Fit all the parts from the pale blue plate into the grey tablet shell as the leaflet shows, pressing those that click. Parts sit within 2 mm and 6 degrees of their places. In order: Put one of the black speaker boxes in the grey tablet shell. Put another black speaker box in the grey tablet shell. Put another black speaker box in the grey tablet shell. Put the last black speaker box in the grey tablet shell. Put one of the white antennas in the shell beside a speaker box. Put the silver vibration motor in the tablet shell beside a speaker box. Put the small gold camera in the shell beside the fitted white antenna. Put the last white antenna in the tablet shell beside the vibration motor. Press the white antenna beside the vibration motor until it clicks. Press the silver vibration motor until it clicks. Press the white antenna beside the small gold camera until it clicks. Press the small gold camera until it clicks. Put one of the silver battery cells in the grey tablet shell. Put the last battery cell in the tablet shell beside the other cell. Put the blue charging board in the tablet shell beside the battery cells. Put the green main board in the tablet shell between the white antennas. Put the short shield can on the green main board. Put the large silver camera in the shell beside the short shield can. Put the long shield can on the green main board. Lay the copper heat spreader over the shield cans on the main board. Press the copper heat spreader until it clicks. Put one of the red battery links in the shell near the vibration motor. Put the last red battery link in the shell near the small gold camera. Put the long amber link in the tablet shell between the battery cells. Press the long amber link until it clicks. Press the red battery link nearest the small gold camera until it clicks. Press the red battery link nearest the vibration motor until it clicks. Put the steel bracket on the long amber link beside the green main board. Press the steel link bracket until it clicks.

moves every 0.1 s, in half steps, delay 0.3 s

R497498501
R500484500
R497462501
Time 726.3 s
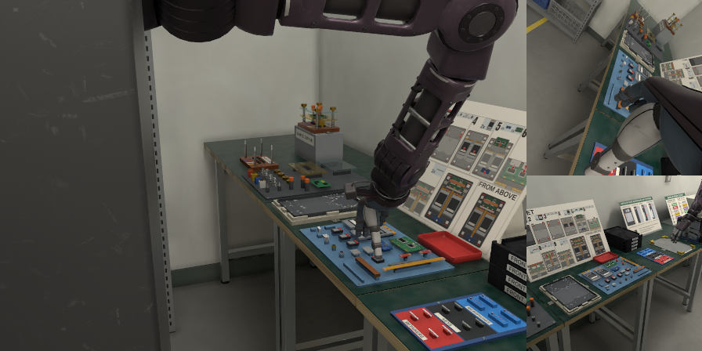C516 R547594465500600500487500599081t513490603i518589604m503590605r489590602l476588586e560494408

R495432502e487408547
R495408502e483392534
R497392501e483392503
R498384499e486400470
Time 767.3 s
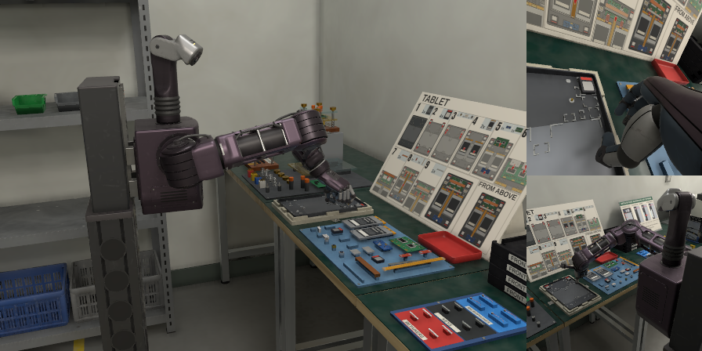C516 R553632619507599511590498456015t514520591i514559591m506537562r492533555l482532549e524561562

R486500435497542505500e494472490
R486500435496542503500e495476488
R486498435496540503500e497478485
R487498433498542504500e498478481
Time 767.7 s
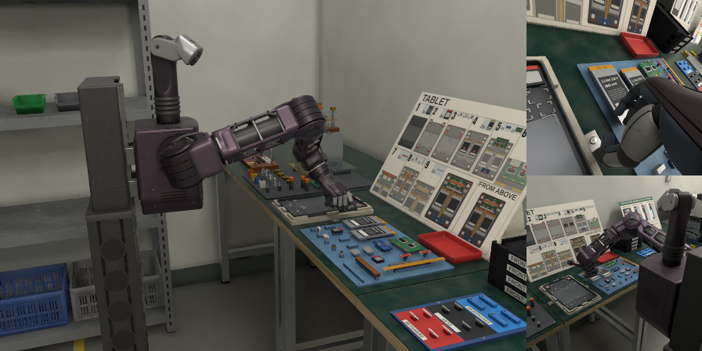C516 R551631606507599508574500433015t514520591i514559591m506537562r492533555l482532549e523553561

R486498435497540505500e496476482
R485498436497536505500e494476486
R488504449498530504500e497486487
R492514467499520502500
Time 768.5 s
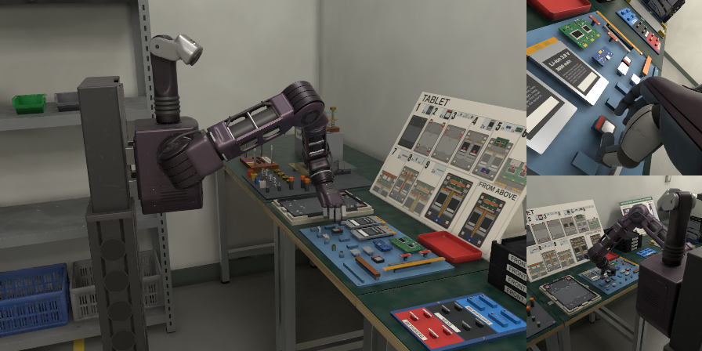C516 R547633581505600503533501406015t514520591i514559591m506537562r492533555l482532549e521545555

hold
hold
R497506501
R497512501
R497514501
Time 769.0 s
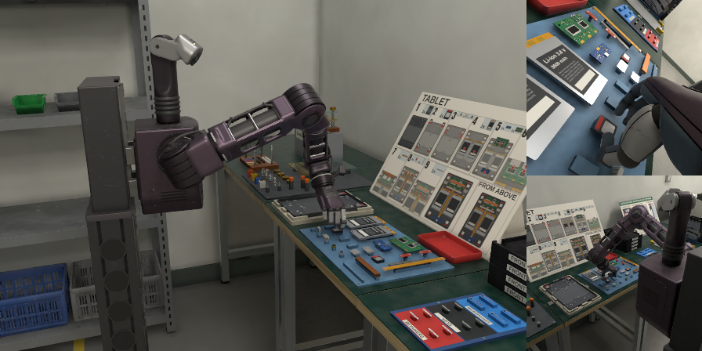C516 R547634581505600502532500405015t514520591i514559591m506537562r492533555l482532549e522546555

R499510502
R499506502
hold
hold
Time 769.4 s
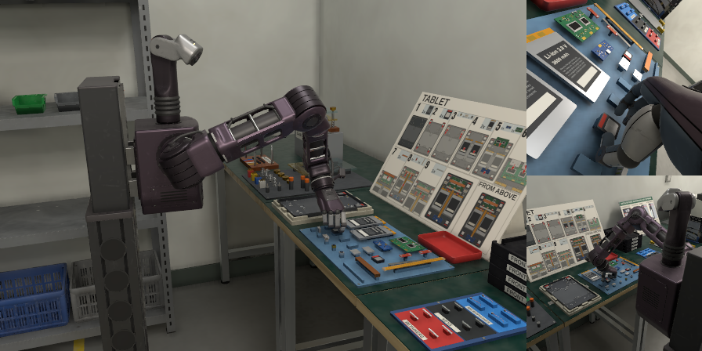C516 R546636580505600501532500405015t514520591i514559591m506537562r492533555l482532549e522547555

hold
Rt500505499i500495500
hold
Rt500504500i500495500
Rt500502500i500495500
Rt500498499i500499499
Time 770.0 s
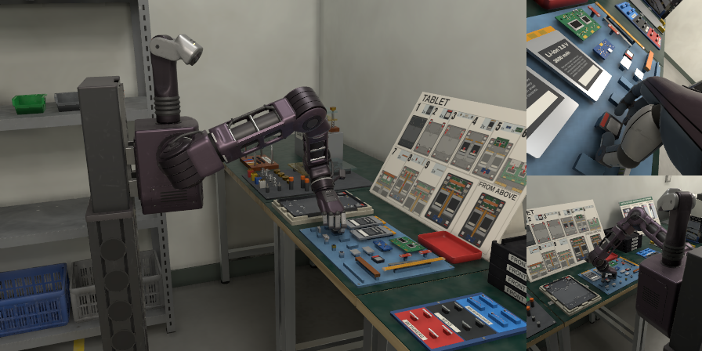C516 R547637581505600501532500405015t514520591i514559591m506537562r492533555l482532549e523548555

Rt500501498i501496498m500500498r499501498l500501499
R497494501t500503498m500500497r500500497l501500498
R497484501i501496499l501500498
R496472503500498500500t500504499m500500497r500500498l500500498
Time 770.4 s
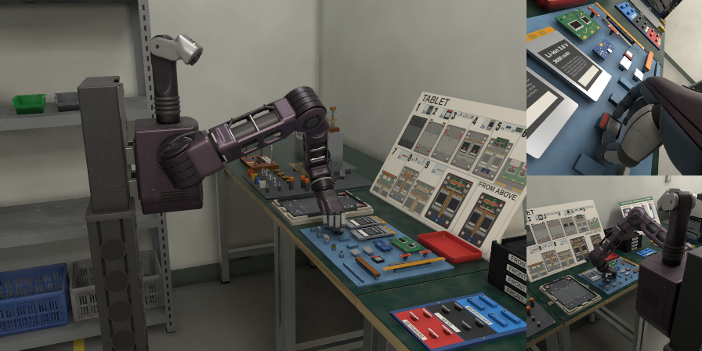C516 R547637581505600502532500405010t514523591i515554592m506537562r492533555l482532549e522548555

R495464506500492500500r500500498l500500498
R491468513498482499500i500495498m500500497r500500498l500500498
R486484522499472497500r500500498l500501498
R484494528499464497500
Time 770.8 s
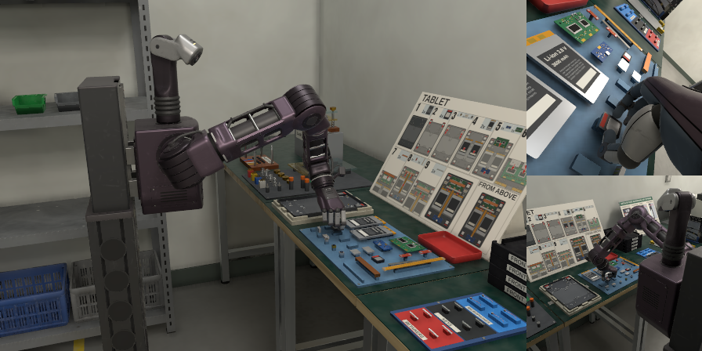C516 R546634581505600502532500405009t514524590i515554592m506537559r492534552l483533547e522546555

R484498528498462499500m500500498r500501498
R484500528498462499500e489486512
R485500526501460498500e489486512
R485498526501460498500
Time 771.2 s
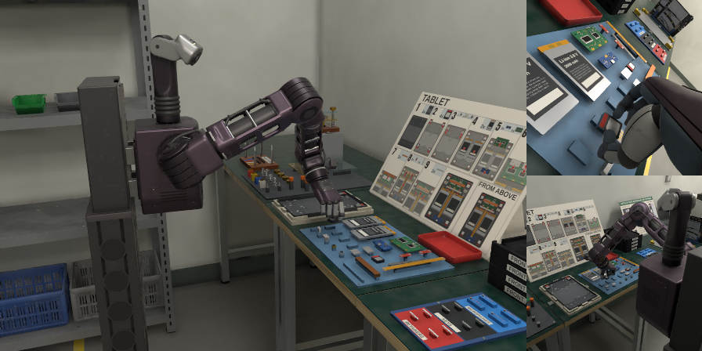C516 R545630584505600502545499411009t514523591i515554592m506537556r492534550l482533545e520542555

R483498525499460497500r499501499l500501499
R482500527499460497500
R484500528499460497500
R485500526501462498500e506508488
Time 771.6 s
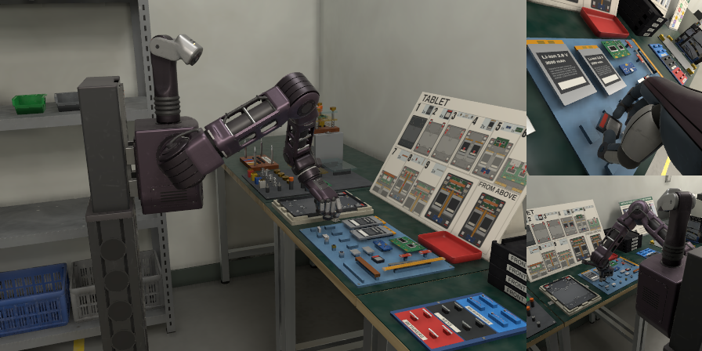C516 R541630590506600503571498429009t514523591i515554592m506537555r492534549l482534545e518540557

R485498526501460498500e508508484
R485500524501460498500e506506488
R485498526499460497500e509510487
R483500525498460499500e514516482
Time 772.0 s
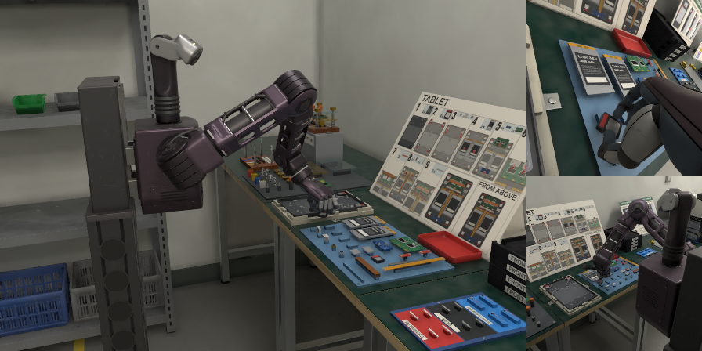C516 R539630594506600504586496449009t514523591i515554592m506537554r491535548l482535544e518539558

R485500524499462497500e509510487
R485500526499460497500e509510487
R484500528499460497500e512518481
R484500528500460500500e512518481
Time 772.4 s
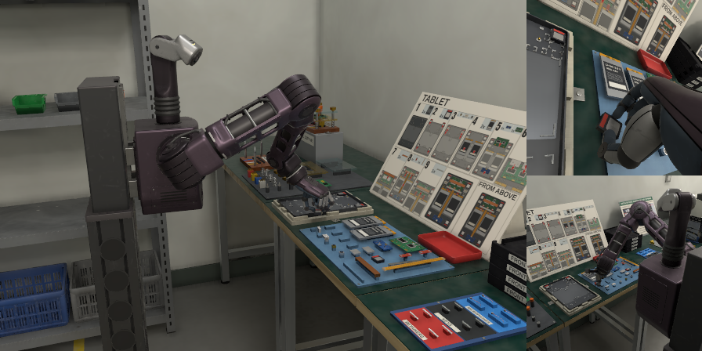C516 R536630600506600505597495478009t514523591i515554592m506537554r491535548l482535544e520541555

R484500528501462498500e514522478
R484498528501462498500e514524478
R483500529499460497500e517530475
R484500528501460498500e517534471
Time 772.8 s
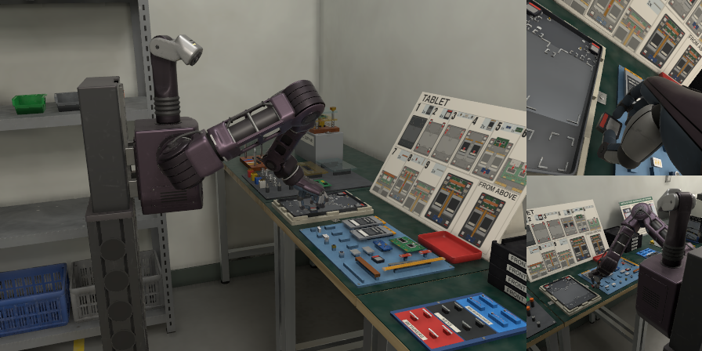C516 R533630605506600506600494506009t514523591i515554592m506537554r491535548l482535544e522544552

R484500528501460498500e518540469
R484500528503460499500e512530477
R484498528503460499500
R484500528503460499500
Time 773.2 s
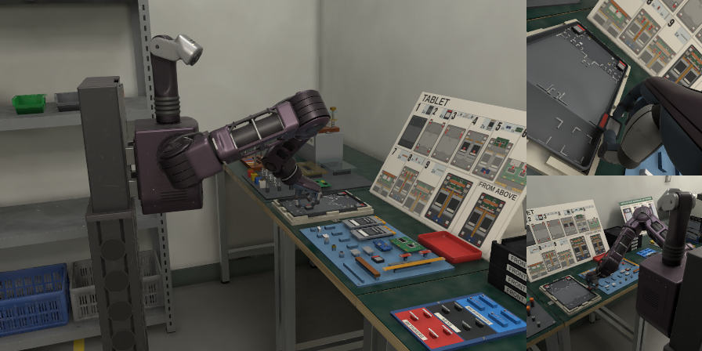C516 R529630611505600508594493533009t514523591i515554592m506537554r491535548l482535544e525550547

R484500528503462499500
R484500528503460499500
R485498526502460501500
R485498526503460499500e497492501
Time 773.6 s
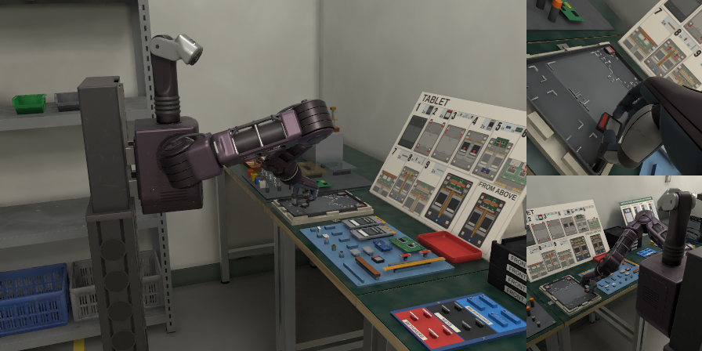C516 R526630616503599510581491557009t514523591i515554592m506537554r491535548l482535544e526553544

R485500526503460499500e496488503
R485500526503460499500e496492507
R485500524503460499500e495490509
R485498524503462499500
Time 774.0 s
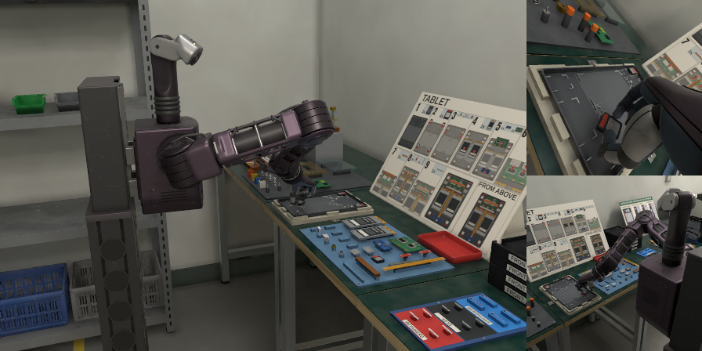C516 R524630621501599512562490577009t514523591i515554592m506537554r491535548l482535544e526553543

R485498526500462500500
R484500528500460500500
R486500527503460499500
R486500527503462499500
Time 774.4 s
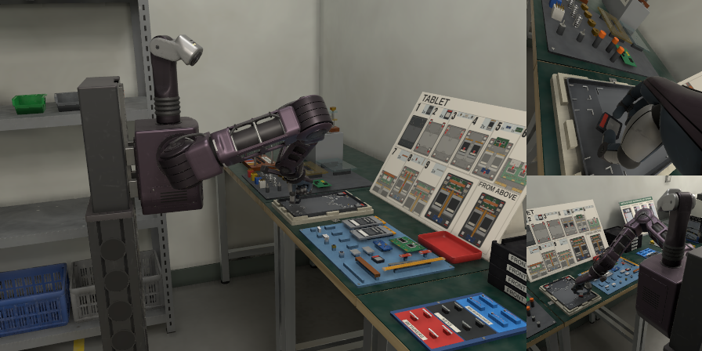C516 R521630626498599513541489590009t514523591i515554592m506537554r491535548l482535544e525551545

R485498526503460499500
R484498528503460499500
R484500528503460499500
R486500522500470500500
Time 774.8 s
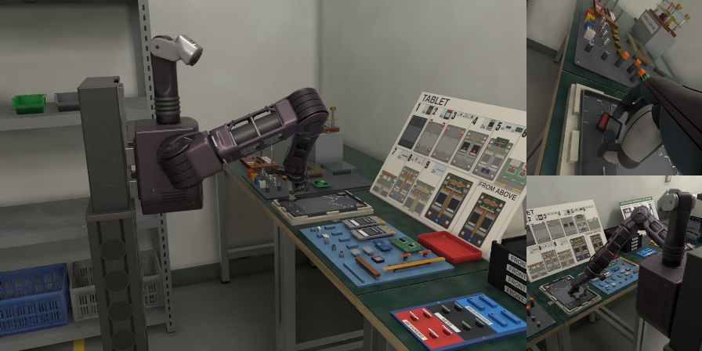C516 R518630632494599513511487599009t514523591i515554592m506537554r491535548l482535544e523547552

R492500512500484500500
hold
hold
R494498508500488500500e499504511
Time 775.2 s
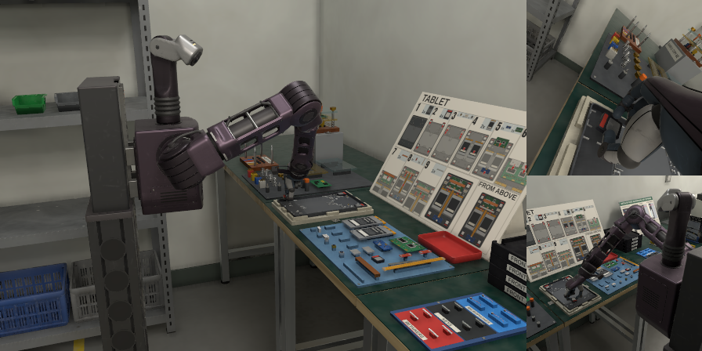C516 R515630636492599513487486598009t514523591i515554592m506537554r491535548l482535544e519545561

R488502519501476498500e498512521
R488512519501478498500e501520521
R492520512500486500500e504524513
R495514504
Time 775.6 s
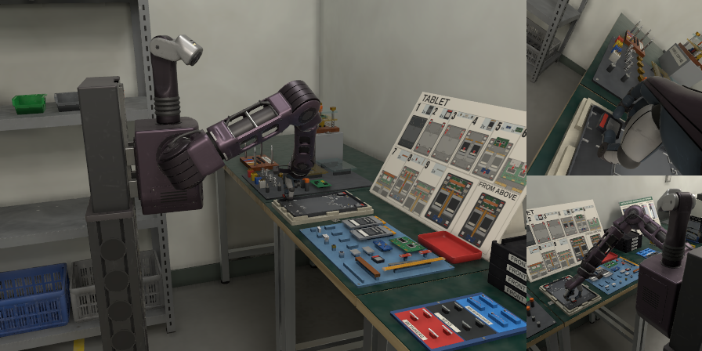C516 R515630637491599513483486597009t514523591i515554592m506537554r491535548l482535544e519545562

R499506502500498500500
hold
hold
hold
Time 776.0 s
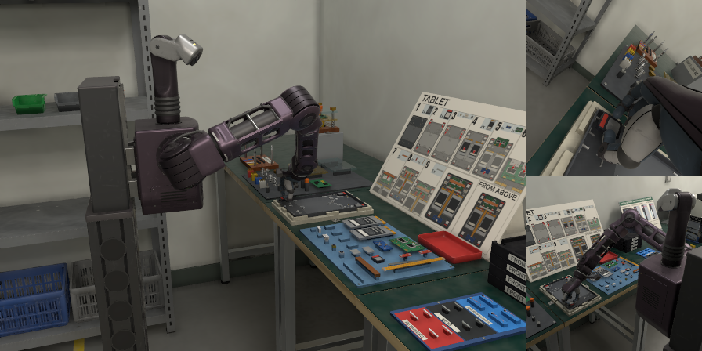C516 R513633640490599511469486594009t514523591i515554592m506537554r491535548l482535544e519549565

R497502501495500502500
R497506501489502503500
R498508504487502503500
R498510504e495504513
R497510501496502500500e503510504
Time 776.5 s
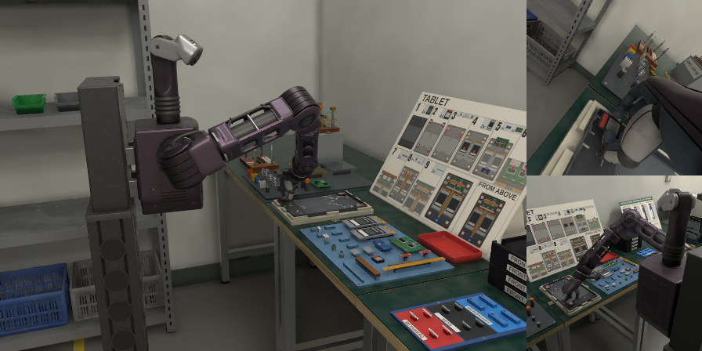C516 R513633640489599510469487594009t514523591i515554592m506537554r491535548l482535544e519549566

R498510499e506512496
hold
hold
hold
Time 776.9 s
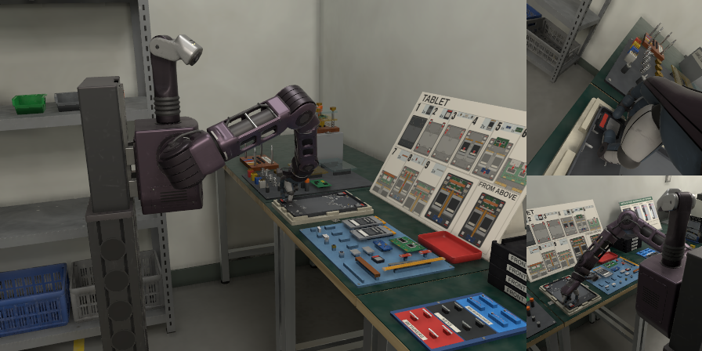C516 R513635640488599505471492595009t514523591i515554592m506537554r491535548l482535544e518549569

Rt500502499i500498499
Rt500500499i500500501
R497490501t500498500i500502500
R497470501
R499444502t500500501i500502500e490464488
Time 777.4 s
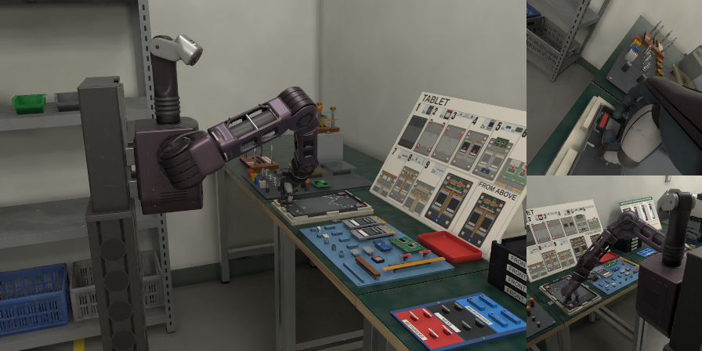C516 R513636640488599505471492595009t514523591i515553592m506537554r491535548l482535544e518550569

R497422501498500495500t500501500m500500504r500500501l500498502e485448481
R497412501496500491500m500500505r500499505l501498503e476438481
R496412500494500486500m500500505l500499505e466434487
R497424501494500486500m500500504e463442492
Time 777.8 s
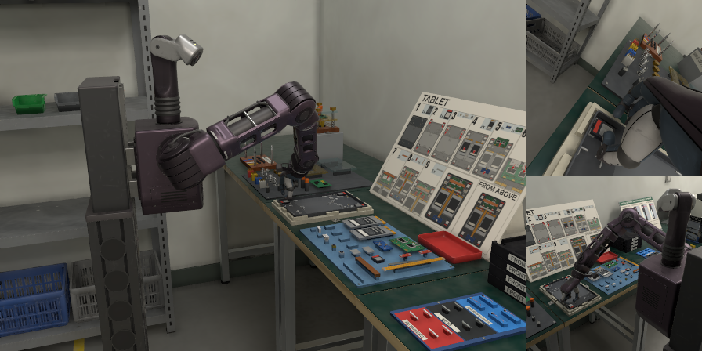C516 R513630640488599504471492595012t514522591i515555592m506537554r491535548l482535544e517546568

R496442503495500488500r500500502e471456494
R497464501497500492500r500500502l501500501
Rl501500501
Rm500500501
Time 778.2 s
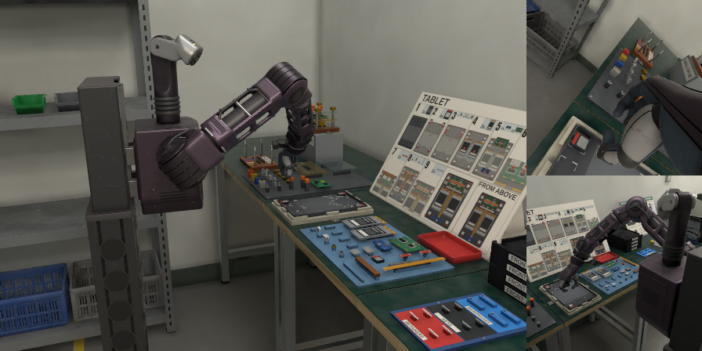C516 R513613640497600501471498596011t514523591i515556592m506537560r491534553l482533548e511533565

R499500502r500500501
hold
hold
R501494503503502499500
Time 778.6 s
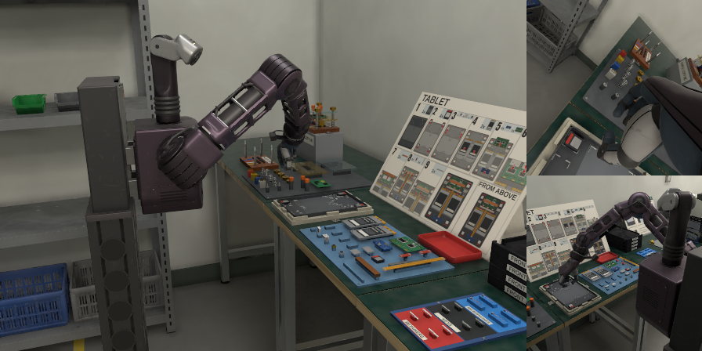C516 R513609640500600500471500596011t514523591i515556592m506537562r491534555l482533550e509530564

R511484505511506501500
R526470511523512503500
R545454512535520502500e524508449
R569438506543528500500e527510433
R593424494549540496500e530514414
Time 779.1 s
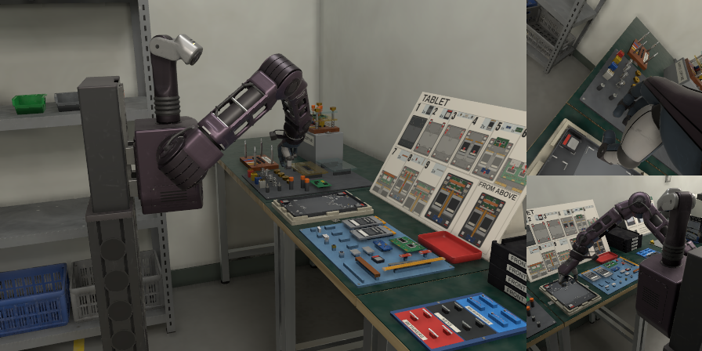C516 R514608641500600503472497596011t514523591i515556592m506537562r491534555l482533550e509530563

R618420471550552494500e535524397
R643424441547564492500
R657436403537572494500e525542373
R661456362524580497500e514548368
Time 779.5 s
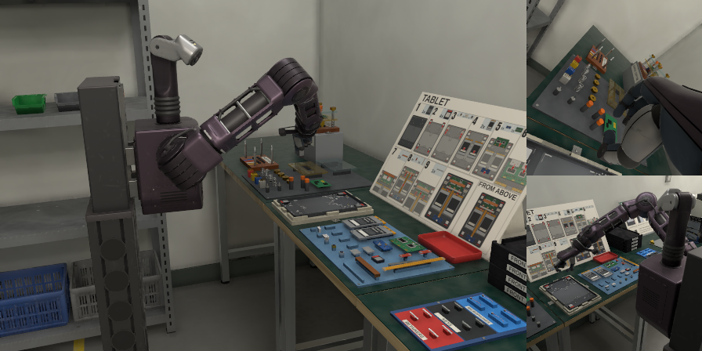C516 R527596643503595530490470595011t514523591i515556592m506537562r491534555l482533550e515532550

R648484326510584503500e501554366
R625514299497582510500e490560367
R592542284487576520500e476564371
R554560280480566530500e465562381
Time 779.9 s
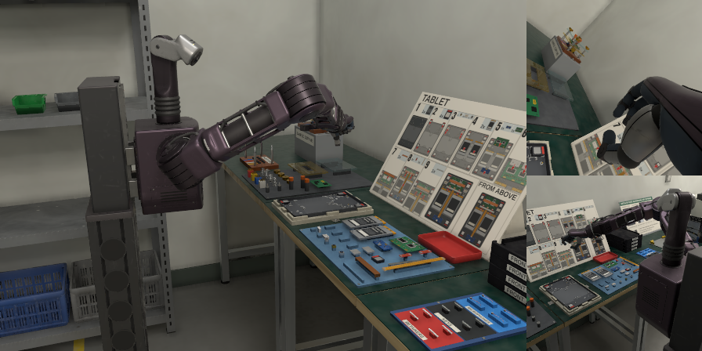C516 R559582625527584547532446578011t514523591i515556592m506537562r491534555l482533550e520539526

R515570294476552537500e455558394
R483572318475540541500e453552411
R461568343476530542500e452546423
R451556376481520537500e453536438
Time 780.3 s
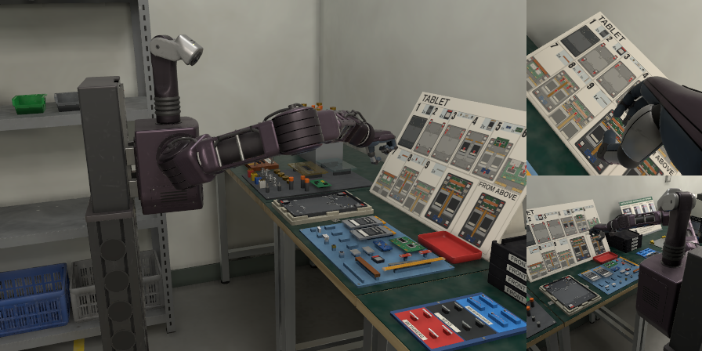C516 R578587588536589528570454555011t514523591i515556592m506537562r491534555l482533550e515552500

R452544406485512533500e459528452
R463530436490506524500e473520470
R477516466494504515500
hold
